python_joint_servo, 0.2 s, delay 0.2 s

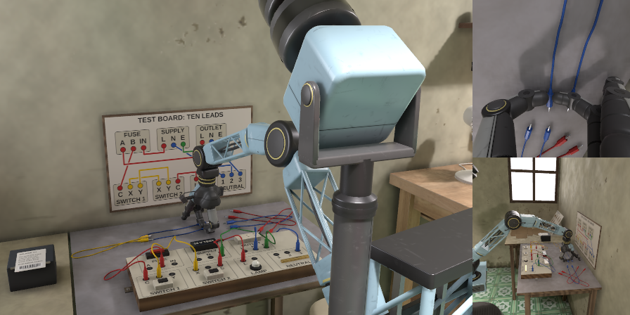R joints 13 40 14 74 -9 61 2, 882 -64 826, 12 0 -99, 99 -1 12, 5, tips 0 -17 157, 30 107 171, 0 11 160, -30 106 170. Torso joints 239. Camera -469 645 1519, 82 -51 -27, -53 -85 0
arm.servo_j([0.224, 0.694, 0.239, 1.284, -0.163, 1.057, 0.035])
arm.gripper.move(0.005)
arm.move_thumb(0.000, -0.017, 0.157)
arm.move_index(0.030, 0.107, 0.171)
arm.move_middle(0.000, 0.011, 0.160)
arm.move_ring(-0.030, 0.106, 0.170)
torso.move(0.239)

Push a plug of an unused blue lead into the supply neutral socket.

arm.servo_j([0.224, 0.691, 0.239, 1.278, -0.161, 1.066, 0.034])
arm.gripper.move(0.000)
arm.move_thumb(0.000, -0.014, 0.156)
arm.move_index(0.030, 0.117, 0.164)
arm.move_middle(0.000, 0.008, 0.158)
arm.move_ring(-0.030, 0.112, 0.167)
